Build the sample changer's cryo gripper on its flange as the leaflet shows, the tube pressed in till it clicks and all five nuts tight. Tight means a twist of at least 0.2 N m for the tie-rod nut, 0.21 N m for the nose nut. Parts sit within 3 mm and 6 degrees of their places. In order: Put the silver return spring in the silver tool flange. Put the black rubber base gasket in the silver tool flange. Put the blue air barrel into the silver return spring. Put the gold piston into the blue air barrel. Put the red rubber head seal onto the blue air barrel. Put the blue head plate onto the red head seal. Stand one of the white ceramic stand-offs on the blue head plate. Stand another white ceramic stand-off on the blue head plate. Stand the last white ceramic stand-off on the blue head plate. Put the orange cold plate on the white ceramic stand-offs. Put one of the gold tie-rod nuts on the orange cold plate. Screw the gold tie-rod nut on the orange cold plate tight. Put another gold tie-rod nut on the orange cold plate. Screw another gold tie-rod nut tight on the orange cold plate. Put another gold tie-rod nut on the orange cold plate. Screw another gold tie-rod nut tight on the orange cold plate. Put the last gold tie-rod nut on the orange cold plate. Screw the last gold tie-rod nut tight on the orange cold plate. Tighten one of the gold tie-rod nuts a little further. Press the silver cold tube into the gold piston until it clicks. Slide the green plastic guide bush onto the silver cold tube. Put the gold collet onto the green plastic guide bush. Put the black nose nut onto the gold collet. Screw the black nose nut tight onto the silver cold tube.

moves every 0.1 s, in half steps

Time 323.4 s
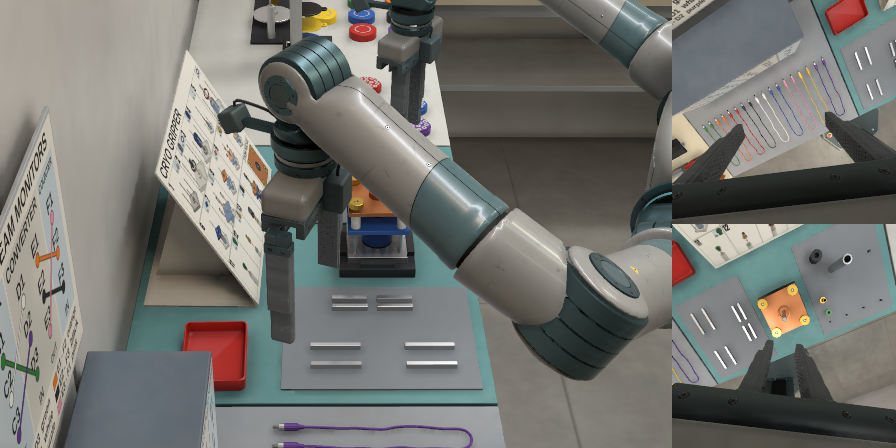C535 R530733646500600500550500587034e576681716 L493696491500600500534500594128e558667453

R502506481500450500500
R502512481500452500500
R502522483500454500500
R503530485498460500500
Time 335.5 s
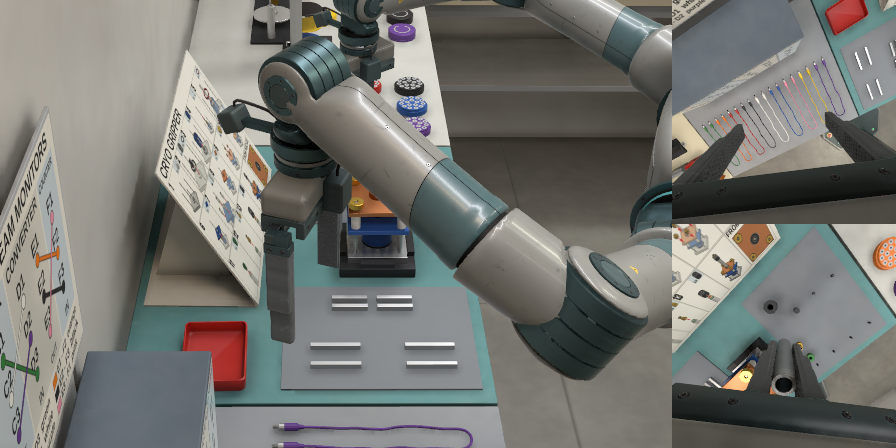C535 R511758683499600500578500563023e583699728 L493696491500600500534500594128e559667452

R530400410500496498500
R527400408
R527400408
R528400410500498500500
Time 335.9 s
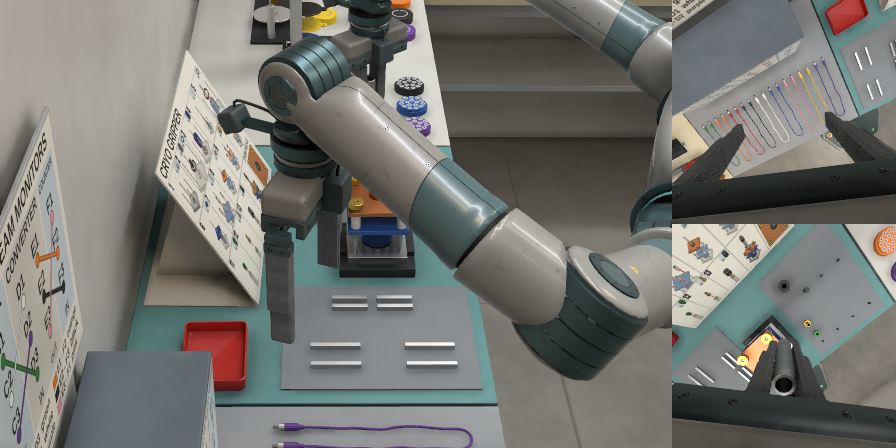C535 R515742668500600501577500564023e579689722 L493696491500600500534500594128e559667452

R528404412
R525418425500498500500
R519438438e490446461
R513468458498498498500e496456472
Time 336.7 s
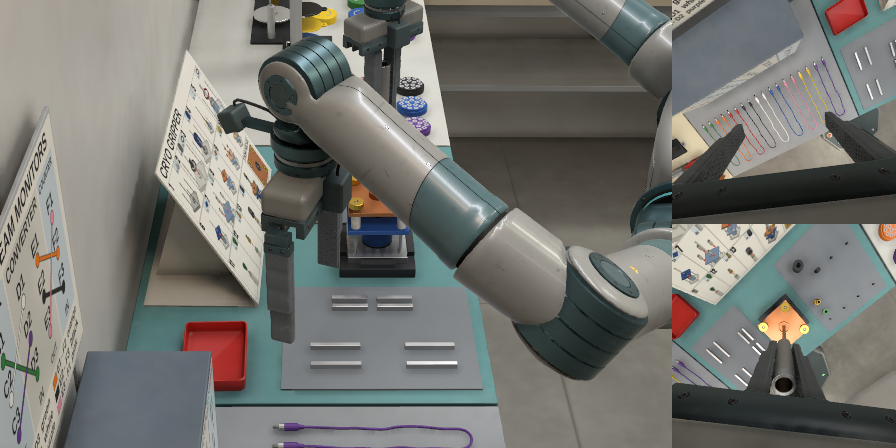C535 R519728651501600500576500565023e576676713 L493696491500600500534500594128e558667453

hold
hold
hold
R503510503
R503524503500500502500
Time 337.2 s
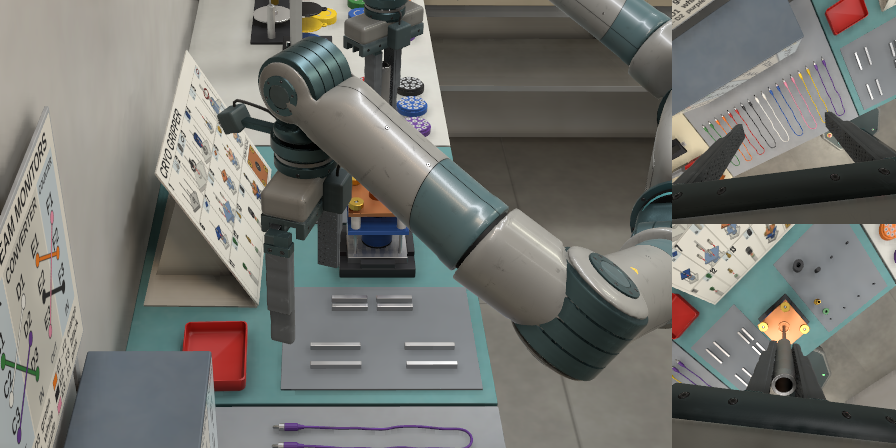C535 R520729651500600500576500565023e576676713 L493696491500600500534500594128e559667453

R503548503
R502568502
R502584502
R502588502
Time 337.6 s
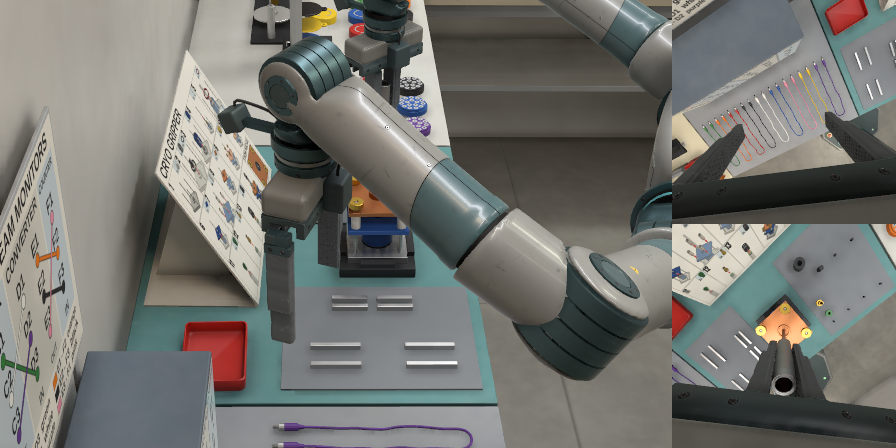C535 R519739652500600500576500565023e575681715 L493696491500600500534500594128e559667453

R504578501
R504558501
R504534501
hold
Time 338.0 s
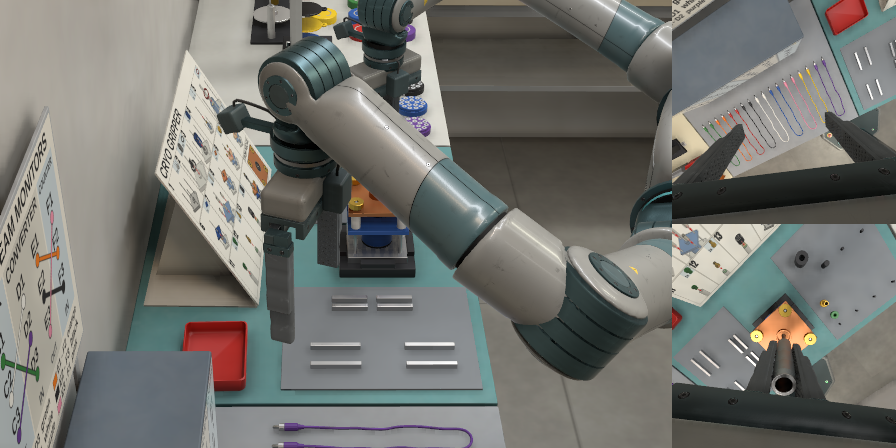C535 R520750652500600500576500565023e574687717 L493696491500600500534500594128e559667453

hold
hold
hold
R502510502
R502526502
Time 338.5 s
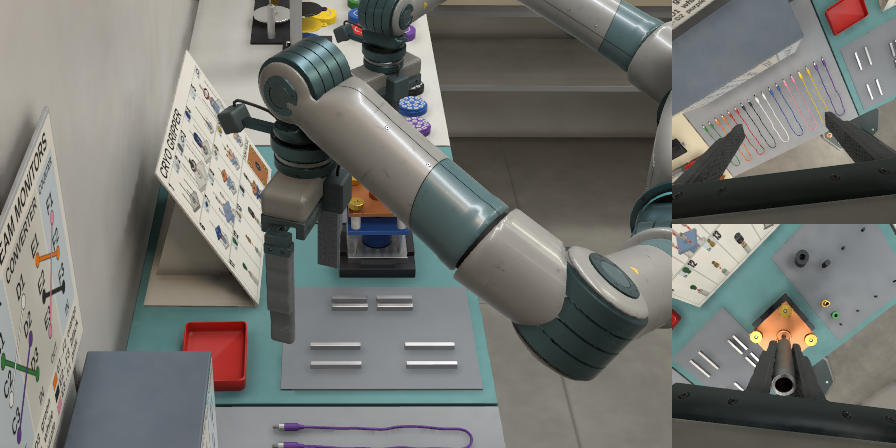C535 R520751652500600500576500565023e574688717 L493696491500600500534500594128e559667453

R502538502
R502542502
R502538500
R504530499
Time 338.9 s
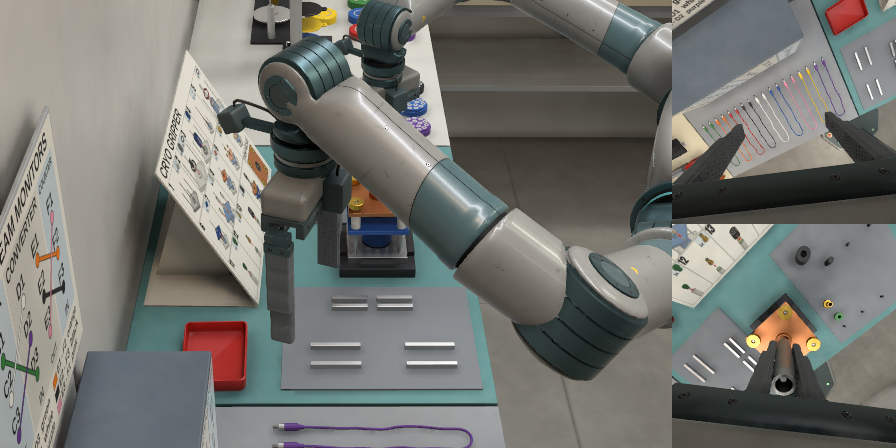C535 R519758652500600500576500565023e573692718 L493696491500600500534500594128e558667453

R504522499
R502518502
R502512502
hold
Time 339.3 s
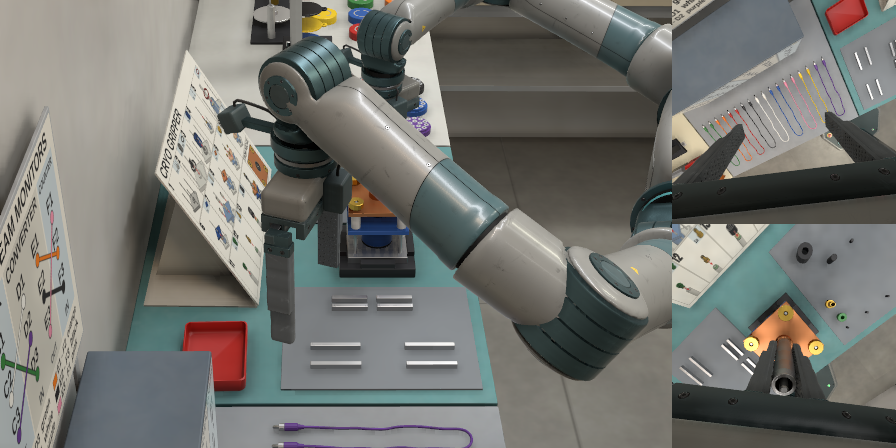C535 R519762652500600500576500565023e573694718 L493696491500600500534500594128e559667453

hold
hold
R502504502
R502510502
R502516502
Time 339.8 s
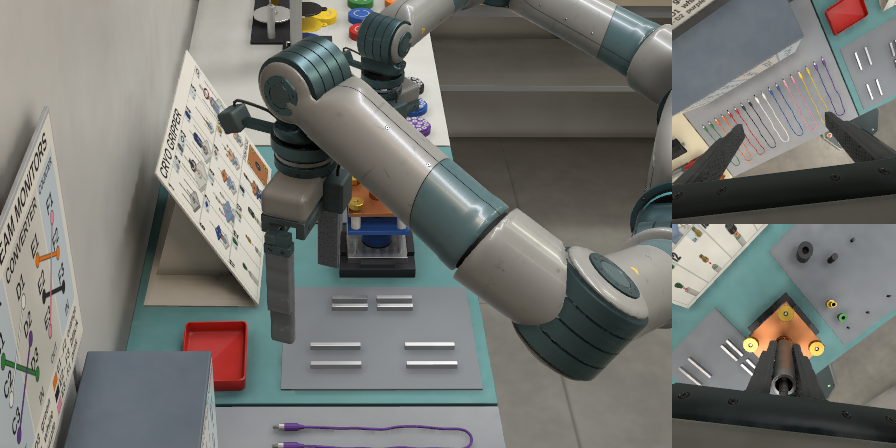C535 R519763652500600500576500565023e573695718 L493696491500600500534500594128e559667453

R502518502
R502522502
R502526502
R502528502
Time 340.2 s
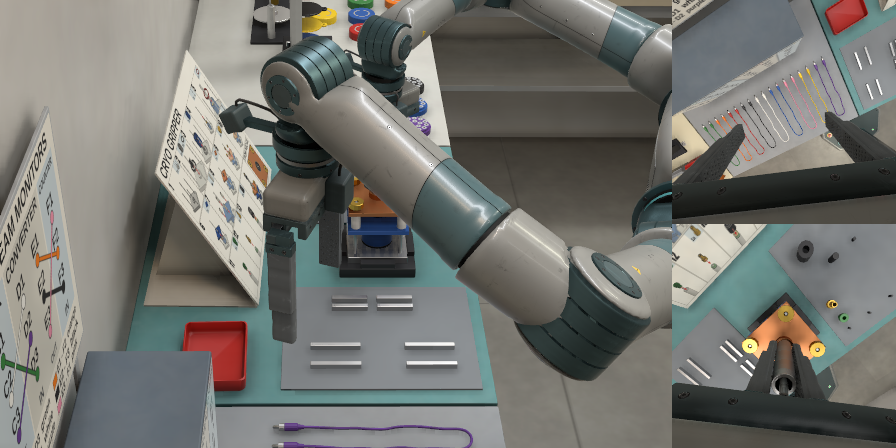C535 R520764652500600500576500565023e572695718 L494696491500600500534500594128e558667453

hold
hold
R502518502
R502508502
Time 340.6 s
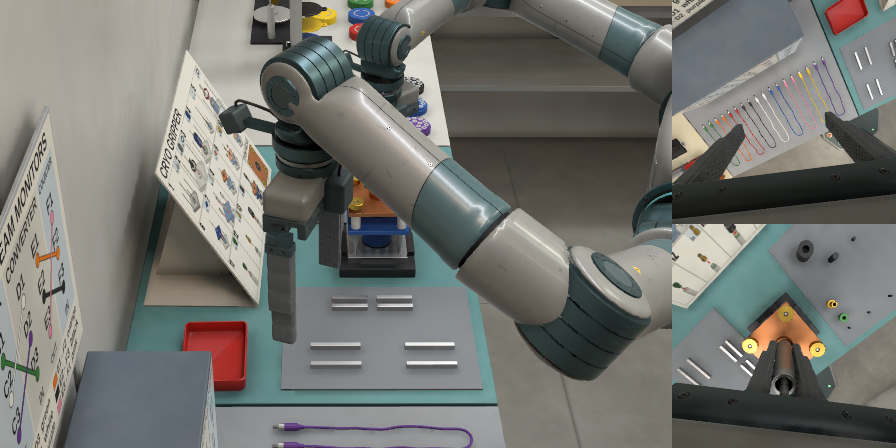C535 R519764652500600500576500565023e572696718 L493696491500600500534500594128e558667453

R502500502
R502492502
hold
hold
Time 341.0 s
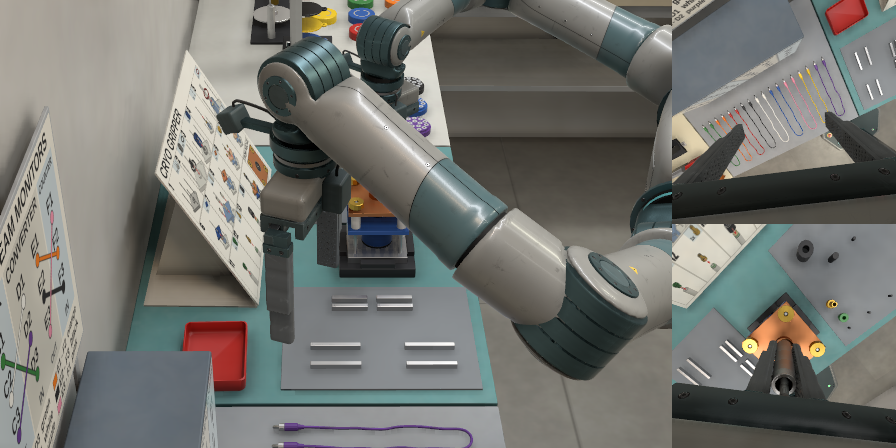C535 R519764652500600500576500565023e573695718 L493696491500600500534500594128e558667453

hold
hold
R502492500500500500510
hold
hold
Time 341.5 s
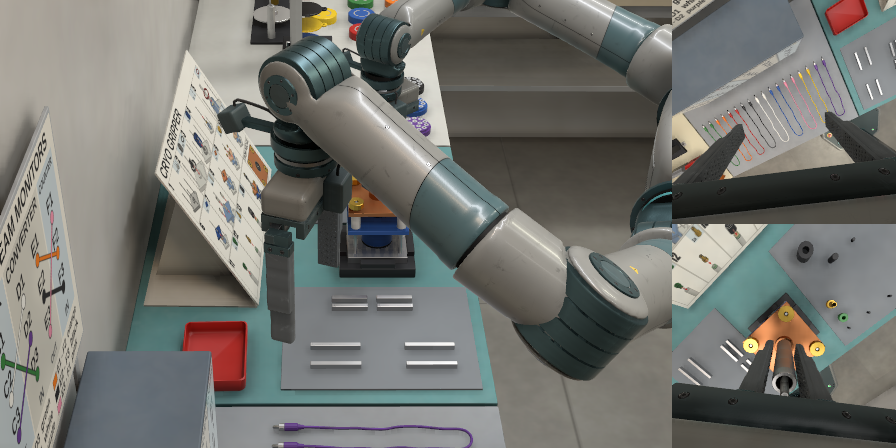C535 R519763651500600500576500565033e573695718 L493696491500600500534500594128e559667453

hold
R502498502
R502484502
R504464501e506476499
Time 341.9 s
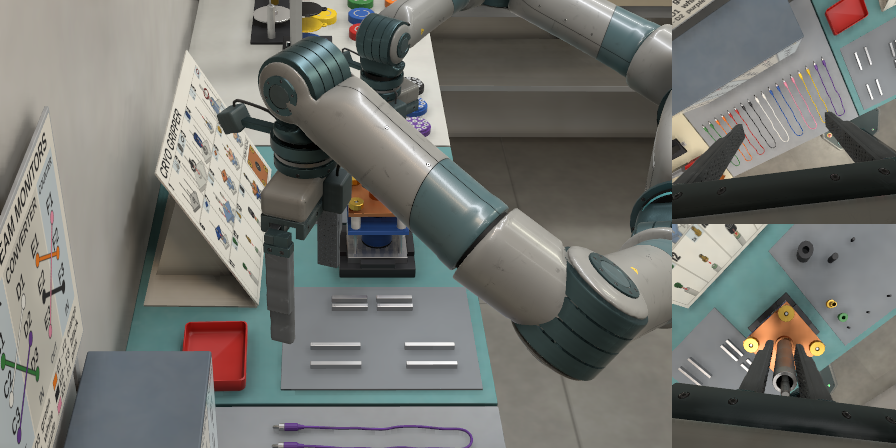C535 R519762651500600500576500565033e573695718 L493696491500600500534500594128e558667453

R504432501
R502406502
R502384502
R502374502
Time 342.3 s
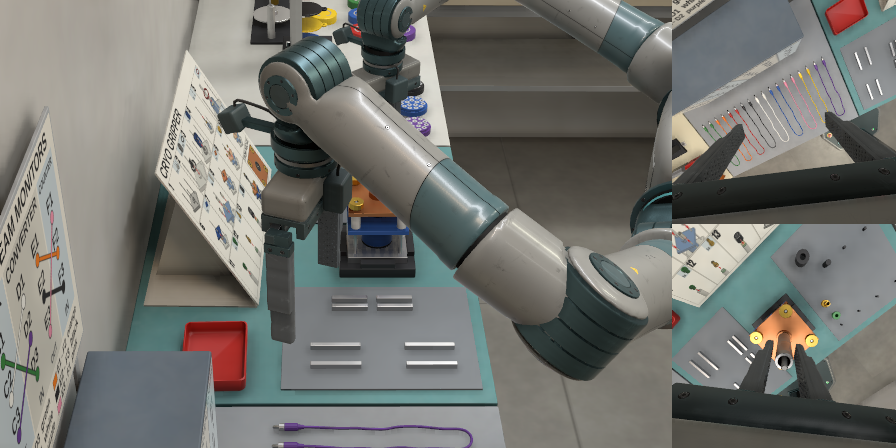C535 R519749651500600500576500565033e574687717 L493696491500600500534500594128e559668453

R504378501
R505390503
R511424514500498500500
R516458525500496500500
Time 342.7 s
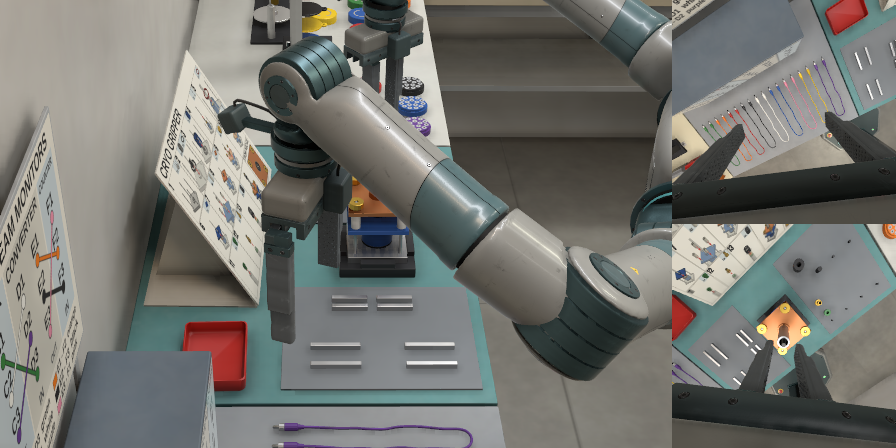C535 R520733652500600500576500565033e576678715 L493696491500600500534500594128e558667453

R526504545500494500500
R536538564500494500500
R546562578500492500500
R552576587500492500500
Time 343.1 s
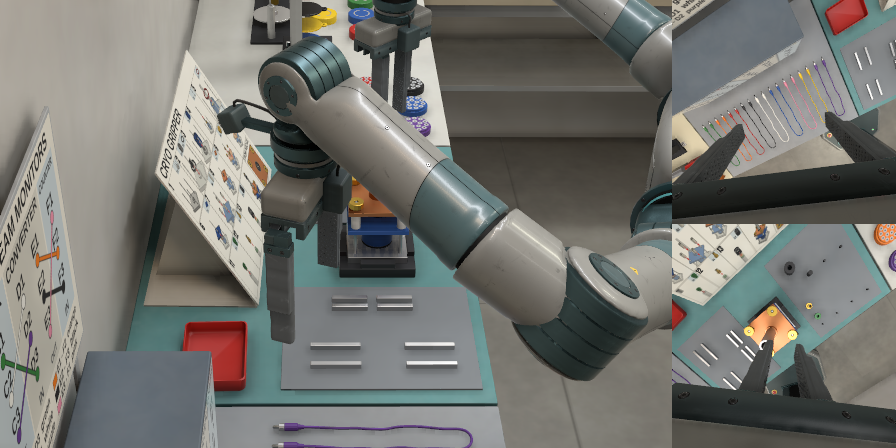C535 R524735661500600500573500568033e582681722 L493696491500600500534500594128e558667453

R554580589500490500500
R554584591500490500500e571558571
R552584589500490500500e574556566
R549586585500490500500e572554558
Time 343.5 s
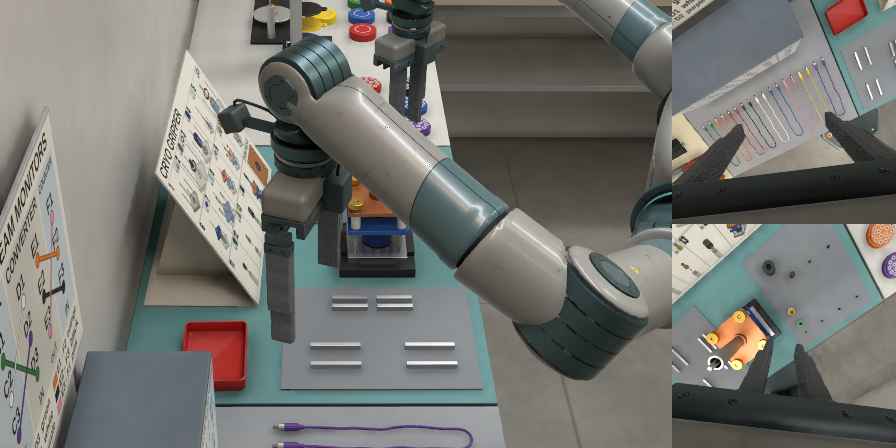C535 R532748675499600500569500572033e593690734 L493696491500600500534500594128e558668453

R539598567
R526608544
R515622521
R508626508
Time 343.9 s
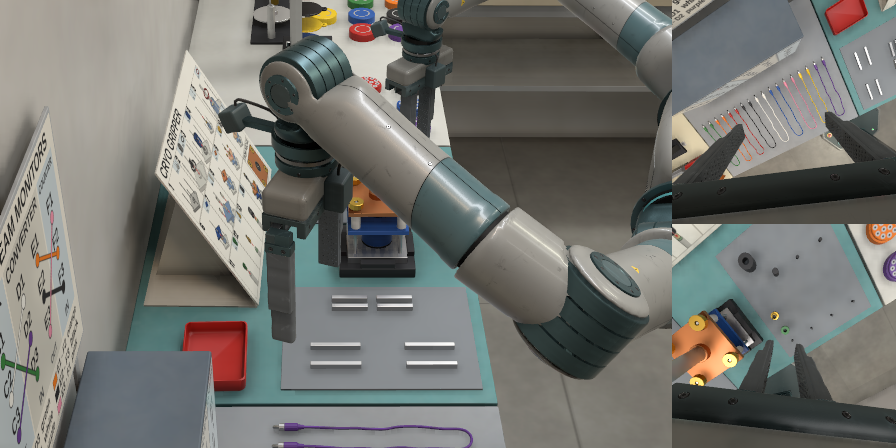C535 R537766684500600500567500574033e601700741 L493696491500600500534500594128e558668453

R505626503
R504616501e492558500
R502594502e491544498
R502568500
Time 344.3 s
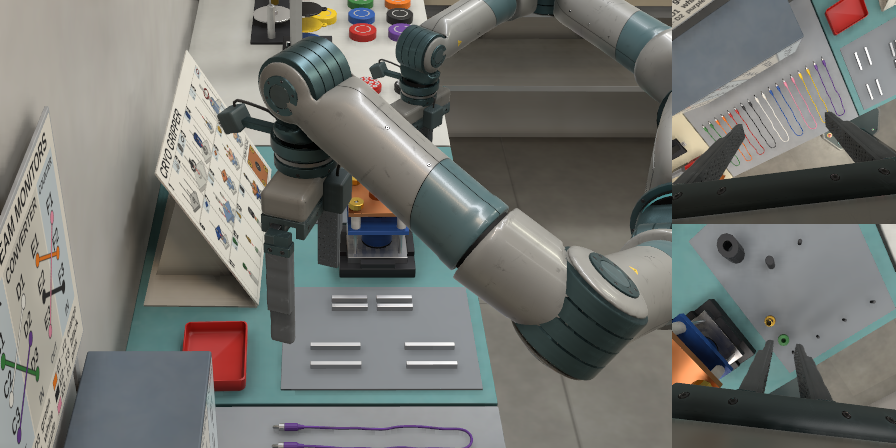C535 R537785685500600500567500574033e600710741 L493696491500600500534500594128e558668453

R502538500
hold
hold
hold
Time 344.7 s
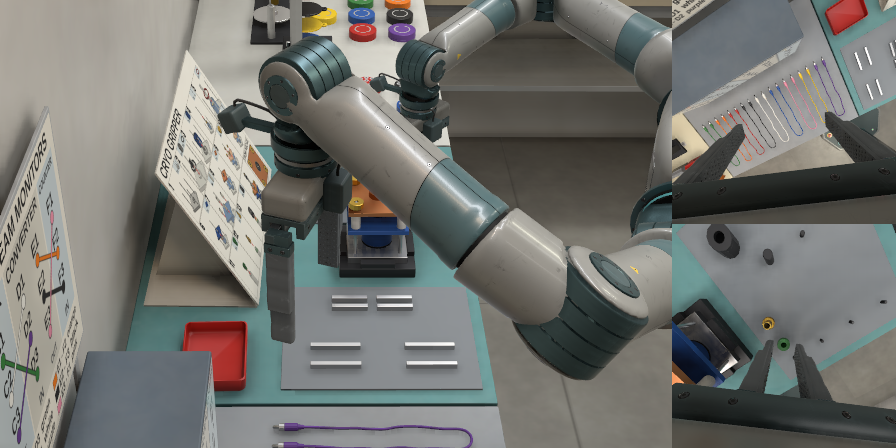C535 R537790685500600500567500574033e600712741 L493696491500600500534500594128e558668453

hold
R500510502
R500522500
R500532500
R502532500
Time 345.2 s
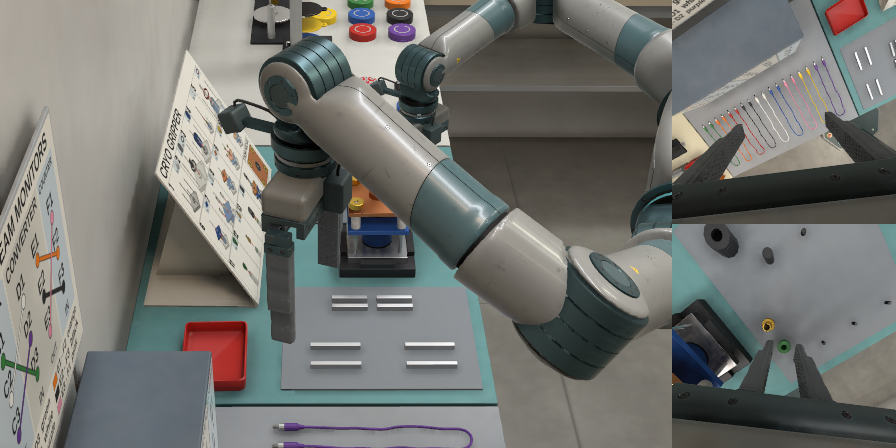C535 R537793684500600500567500574033e600714741 L493696491500600500534500594128e558668453

R502524502
hold
hold
hold
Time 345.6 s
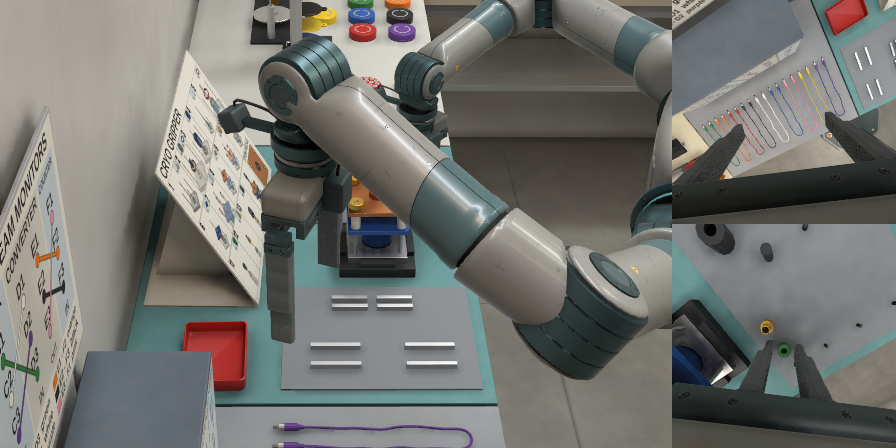C535 R537796685500600500567500574033e599716741 L493696491500600500534500594128e558668453

R502498502500498500476
hold
hold
R502498500
hold
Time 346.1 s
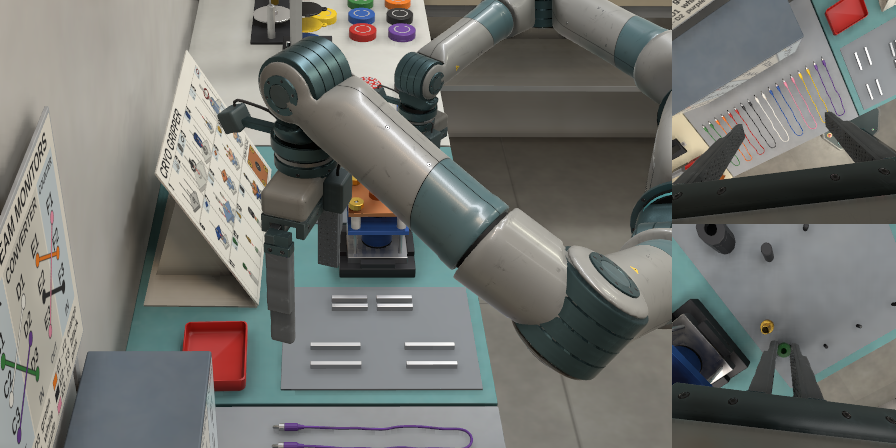C535 R537796685500600500567500575020e599716741 L493696491500600500534500594128e558668453

hold
hold
R502484502
R502464500
R502432498
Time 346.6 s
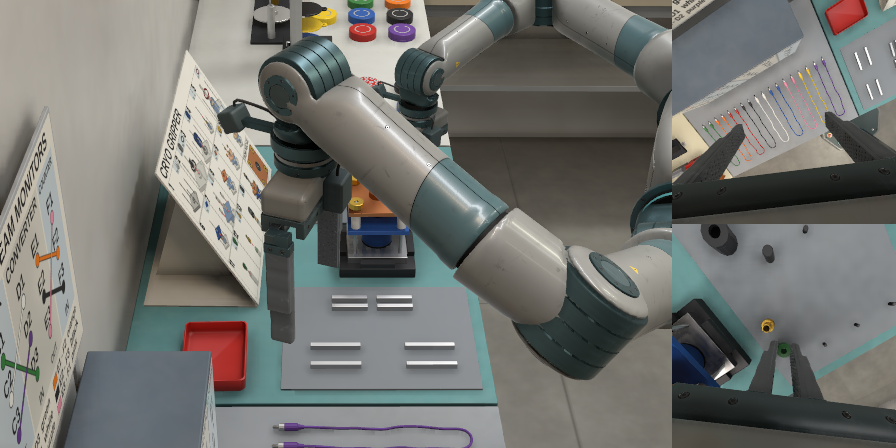C535 R537794685500600500567500575020e600715741 L493696491500600500534500594128e558668453

R499406494
R493386485e488440490
R488376474500502500500e478432482
R479376460e463428471
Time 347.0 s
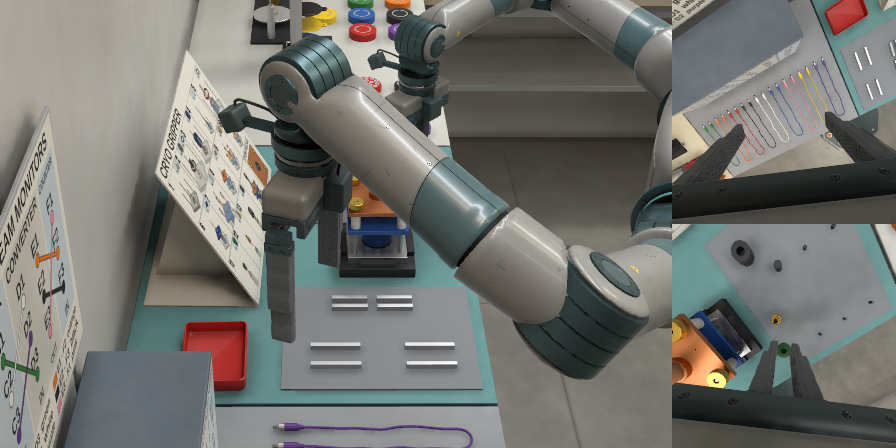C535 R536775682499600500567500574020e599706740 L493696491500600500534500594128e558668453

R474380448
R470384439
R467388433
R465390432500502500500
